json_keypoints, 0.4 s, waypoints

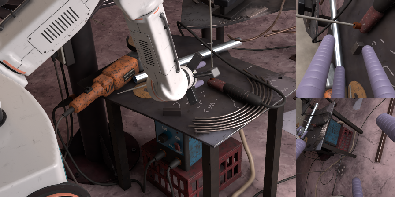R 681 -332 737, 50 75 -44, 82 -57 -2, 116. L 709 382 600, 74 52 -41, 0 -62 -79, 48. Camera -13 -632 1377, 39 72 -57, 85 -53 -8
{"right": {"points": [620.3, -421.6, 789.2, 624.7, -293.5, 738.4, 736.6, -370.7, 735.2]}, "left": {"points": [619.9, 319.4, 649.9, 709.1, 361.4, 573.6, 709.4, 403.2, 627.1]}}

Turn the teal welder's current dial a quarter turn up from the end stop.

{"right": {"points": [620.3, -421.4, 788.8, 624.8, -293.4, 737.8, 736.6, -370.7, 734.8]}, "left": {"points": [503.0, 315.1, 633.8, 592.0, 358.0, 557.8, 592.4, 399.2, 611.7]}}
